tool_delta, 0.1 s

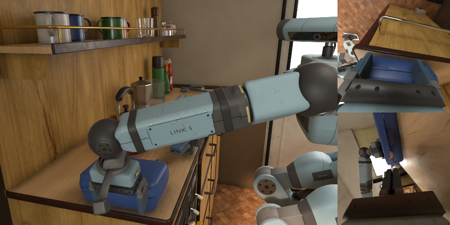R 25 356 769, -49 15 -86, 7 99 13, 3. L -109 368 524, 6 97 23, -96 0 26, 94. Camera 1212, 0 29 96, 100 0 0

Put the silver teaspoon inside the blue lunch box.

R498500504499499500498 L494501501500499500501
